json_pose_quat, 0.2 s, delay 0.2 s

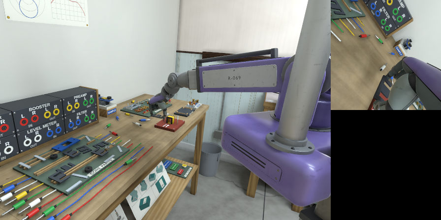R 631 207 94, 17 -20 -96, 74 67 -1, 29, tips 14 12 122, 15 79 123, 7 33 70, -8 29 64, -17 31 57. Base. Camera -312 568 466, 87 -37 -32, -38 -92 5
{"arm": {"position": [0.631, 0.207, 0.094], "rotation": [0.121, 0.400, 0.907, -0.058], "gripper": 0.029, "thumb": [0.014, 0.012, 0.122], "index": [0.015, 0.079, 0.123], "middle": [0.007, 0.033, 0.070], "ring": [-0.008, 0.029, 0.064], "little": [-0.017, 0.031, 0.057]}, "base": [0.000, 0.000, 0.000]}

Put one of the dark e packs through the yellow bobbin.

{"arm": {"position": [0.667, 0.144, 0.060], "rotation": [0.124, 0.400, 0.906, -0.060], "gripper": 0.014, "thumb": [0.014, 0.021, 0.120], "index": [0.015, 0.068, 0.123], "ring": [-0.008, 0.029, 0.063]}}
